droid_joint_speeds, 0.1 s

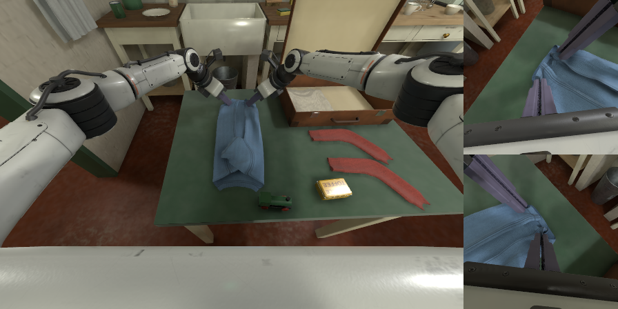R joints 91 17 -113 48 124 -42 -30, 715 -80 20, 39 43 -81, 75 -66 0, 4. L joints 83 7 -93 36 105 -50 -29, 721 17 20, 37 -45 -81, -78 -63 -1, 3. Torso joints 285. Base. Head 0 55. Camera 141 0 444, 57 0 -82, 0 -100 0

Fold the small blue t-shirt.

[0.08, 0.04, -0.01, 0.09, -0.03, -0.02, 0.07, 0.96, 0.06, 0.11, -0.02, 0.21, -0.04, -0.01, 0.14, 0.96, 0.001, 0.000, 0.000, 0.00, 0.00, 0.00]
